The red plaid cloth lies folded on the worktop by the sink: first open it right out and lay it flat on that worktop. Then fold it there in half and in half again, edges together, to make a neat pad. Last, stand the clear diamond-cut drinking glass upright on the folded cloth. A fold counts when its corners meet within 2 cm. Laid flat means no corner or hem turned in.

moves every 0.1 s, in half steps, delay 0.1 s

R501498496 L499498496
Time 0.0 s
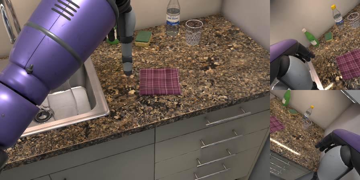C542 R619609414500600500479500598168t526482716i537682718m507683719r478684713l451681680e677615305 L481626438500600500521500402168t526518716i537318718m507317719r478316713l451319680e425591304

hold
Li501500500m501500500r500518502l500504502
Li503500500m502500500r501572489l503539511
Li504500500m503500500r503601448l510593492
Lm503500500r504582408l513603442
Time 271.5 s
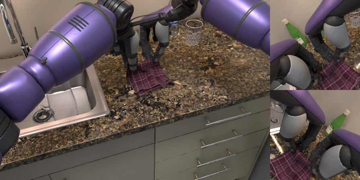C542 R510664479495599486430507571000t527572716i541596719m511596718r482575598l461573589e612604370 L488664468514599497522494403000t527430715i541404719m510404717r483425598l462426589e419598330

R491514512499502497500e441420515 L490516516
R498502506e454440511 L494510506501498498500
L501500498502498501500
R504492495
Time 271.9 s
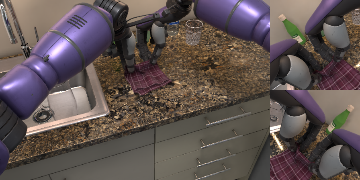C542 R508668483497598482430511570000t527572716i541596719m511596718r482575598l461573589e605594373 L485668471516599494521490403000t527430715i541404719m510404717r483425598l462426589e422598331

hold
hold
hold
hold
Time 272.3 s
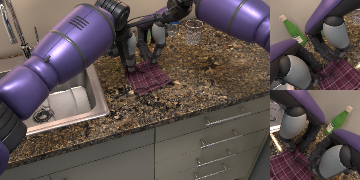C542 R508668483497599484430509571000t527572716i541596719m511596718r482575598l461573589e607596373 L486668471515599495522492403000t527430715i541404719m510404717r483425598l462426589e422598331

R505488493 L501490496
R502468488503500503500 L500470489504502501500
R502444482507502505500 L500446483507502505500
R504430476511502506500 L502430477509502505500e489480502
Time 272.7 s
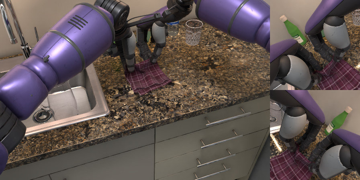C542 R508666482496599485430508571000t527572716i541596719m511596718r482575598l461573589e610598372 L485666471515599496522493403000t527430715i541404719m510404717r483425598l462426589e421598330

R503422475509500505500 L503426475509504505500e489474507
R499428478505500504500 L497428478505504504500
R492432480501502503500 L490432479501504503500
R490434479 L488432481499506502500
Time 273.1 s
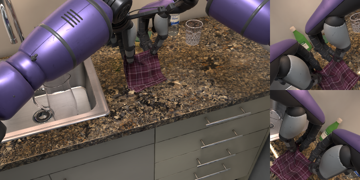C542 R508651478491599494432498573000t527572716i541596719m511596718r482575598l461573589e621605372 L485651467511599504520502402000t527430715i541404719m510404717r483425598l462426589e413595328

R492430476498502499500 L489432477500506500500
R494440470500502500500 L493442472500506500500
R500460464500502500500 L498460465
R509488457498502499500 L506488460497506501500e496496501
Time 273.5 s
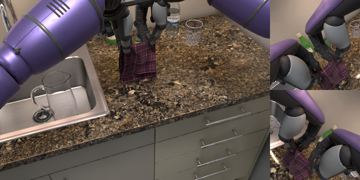C542 R506638473490599496434496575000t527572716i541596719m511596718r482575598l461573589e622604372 L483638462510599507517505402000t527430715i541404719m510404717r483425598l462426589e407591326

R515510452498502499500 L513510454496506501500e497506497
R518526445496504499500 L517526449496506501500e497518490
R519530441 L519528443e498524489
R520530439496502499500 L517530440496504499500e497526486
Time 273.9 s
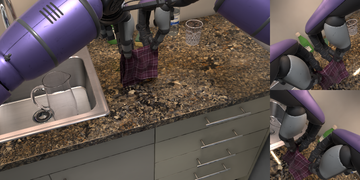C542 R508639463489599498437495577000t527572716i541596719m511596718r482575598l461573589e629611369 L485639453510599506514505401000t527430715i541404719m510404717r483425598l462426589e402593323

R520530439 L519528441496504499500e497524486
R519524441494500498500 L519522441496504501500
R518518445e513512494 L519518443
R514508462 L512508462
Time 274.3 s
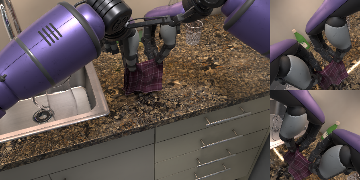C542 R512645451489599499438494579000t527572716i541596719m511596718r482575598l461573589e637621364 L489645441510599507512505401000t527430715i541404719m510404717r483425598l462426589e397598318

R505502485 L506504483
hold
hold
hold
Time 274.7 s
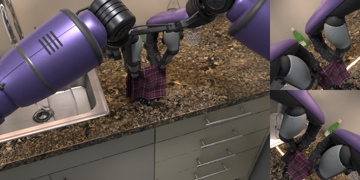C542 R513646446489599497438496578000t527572716i541596719m511596718r482575598l461573589e639622363 L490646437510599506512505401000t527430715i541404719m510404717r483425598l462426589e397600316

hold
hold
hold
hold
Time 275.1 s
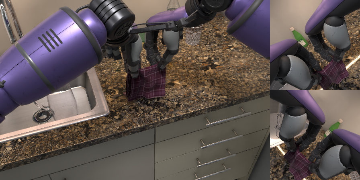C542 R514646446490599496438497578000t527572716i541596719m511596718r482575598l461573589e639622364 L490646436510599504512503401000t527430715i541404719m510404717r483425598l462426589e397599317

hold
hold
hold
hold
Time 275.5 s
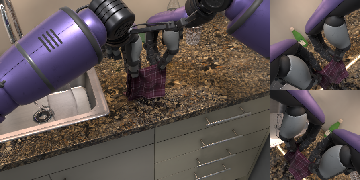C542 R514646446490599496438497578000t527572716i541596719m511596718r482575598l461573589e639622364 L490646436510599504512503401000t527430715i541404719m510404717r483425598l462426589e397599317

hold
R504514489502500501500 L502516488502500501500
R507532481 L505534481
R510544472506500502500 L508544471506500502500
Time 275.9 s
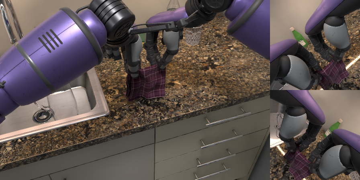C542 R514647445490599496438496578000t527572716i541596719m511596718r482575598l461573589e639622363 L490647436510599505512504401000t527430715i541404719m510404717r483425598l462426589e397600316

R511540470508500503500 L509538469508500503500
R510536465508500503500 L510536465508500503500
R510534467507500505500 L510534465508500503500e501524485
R510536465508498503500 L513536464507502505500e501522485
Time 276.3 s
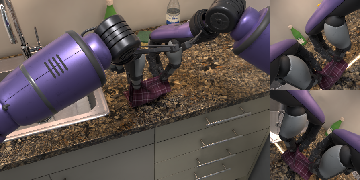C542 R515656440488599502438491578000t527572716i541596719m511596718r482575598l461573589e645631357 L492656431508599510512509401000t527430715i541404719m510404717r483425598l462426589e395607311

R513536464506498502500 L513534464507502505500e503524486
R513534464506500502500 L512536462505500504500e504528484
R511534464506500502500 L511534464508500503500e504528484
R509534463508498503500 L511534464505500504500
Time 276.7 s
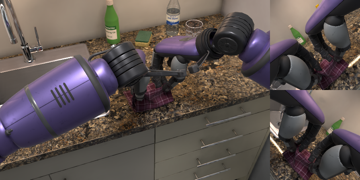C542 R518663433485599508439485577000t527572716i541596719m511596718r482575598l461573589e652639349 L494663424505598516511516402000t527430715i541404719m510404717r483425598l462426589e394612307

R510532465506498502500 L510532465505500504500
R508520477 L508518477
R503506491500500500500
L501498498
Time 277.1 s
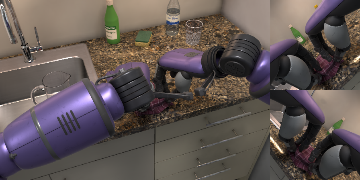C542 R520670427483598513439480576000t527572716i541596719m511596718r482575598l461573589e658645342 L496670418503598522511521403000t527430715i541404719m510404717r483425598l462426589e393617302

L501500498498502499500
hold
hold
hold
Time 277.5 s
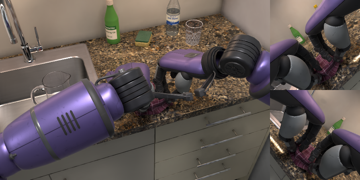C542 R520670427483598512439480576000t527572716i541596719m511596718r482575598l461573589e658644342 L496670418504598521511520403000t527430715i541404719m510404717r483425598l462426589e393617302

R501498498 L501498498
Rt501509497i499495498m500495497r500500501l501500501 Lt500491498i499506498m500503499r499500500l501501501
R501496496t500498499i499502499m500502499r501496505l502498506 L499496496t500501500i499498499m500496500r499500505l501500504
R502496494t499486501i500511500m500511500r500498509l502496512 L500496494t499513501i500489500m501489501r501506510l502505509
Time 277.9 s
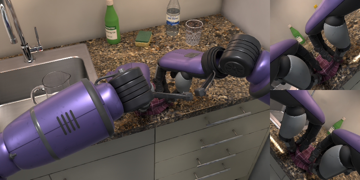C542 R519670427483598512439480576000t527572716i541596719m511596718r482575598l461573590e658644342 L496670418504598521511520403000t527430715i541404719m510404718r482425598l462427589e393617302

R502496494t499482502i500513501m500513501r500498509l501498508 L502496494t499517502i500487500m501487501r500503508l501503507
R500496494r500499506l500499503 L504496495t499514502i501489501r500501505
R499494496r500500503l500500503 Li500496501m500496501r500500504l500500503
Rr500500504 L501494496t500501500l500500503
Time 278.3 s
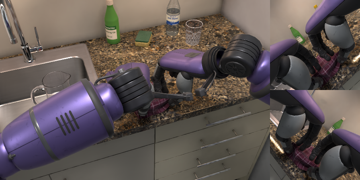C542 R520669427483598512439480576027t526555717i541609719m511609719r483572609l462569600e658644342 L496669417504598521511520403028t526445717i541391719m511391719r482429608l462430598e393617302

R501494498l501500503 Lr500500504l500500503
R501488496498500499500r500500503l501500502 L501486498498500499500r500500504l501500503
R501474496496500499500r500499503l501499502 L501474498496500499500r500500504
R498458499492500497500 L500458500494500498500l501501502
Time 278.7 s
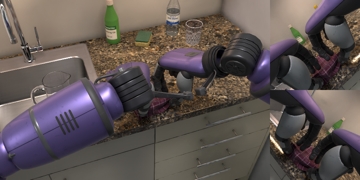C542 R520668427484598512439481576030t526554718i541610719m511610719r483572613l462569603e658644342 L496668417504598520511520403030t526446717i541390720m511389719r483429613l462431602e393617302

R497450503491500497500 L499450502491500497500
R491456518489500494500 L493456519489500496500e509464533
R484474543488498493500 L485474546487500495500
R478490566488500493500 L478490566487500495500
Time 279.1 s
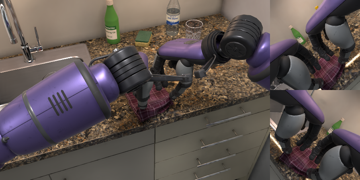C542 R519660428486599506438486578030t526554718i541610719m511610719r483571615l463568605e653639349 L496660418506599515511514402030t526446717i541390720m511390719r483430616l463431604e393612306

R477502575487500495500 L476502572487500495500
R480508567489500496500 L475508568489500494500
R483514558491502497500 L481514559490498492500e530488528
R487528540492504497500 L483528541492498493500
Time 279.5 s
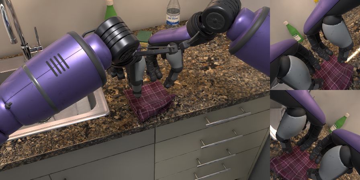C542 R515660442491599493437500577030t526554718i541610719m511610719r483571615l463568605e641628359 L492660432510600502510501401030t526446717i541390720m511390719r483430616l463432604e397606313

R492544521494504498500 L491544520494498494500
R499542504498502499500 L497542503499498497500
R503520497502502501500
L501500496
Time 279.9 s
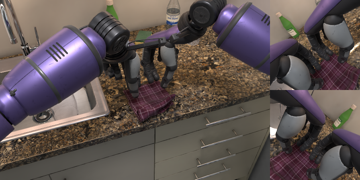C542 R513668447495599485437509577030t526554718i541610719m511610719r483571615l463568605e634625361 L490668438514599493510491401030t526446717i541390720m511390719r483430616l463432604e401606316

R501496496 L499496496504498501500
hold
hold
R501500498 L500500500
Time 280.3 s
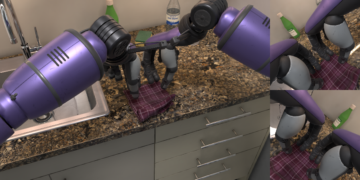C542 R513668447494599487438507578030t526554718i541610719m511610719r483571615l463568605e635626361 L490668438514599495511494401030t526446717i541390720m511390719r483430616l463432604e400607315

R501500498 L501500498
hold
hold
hold
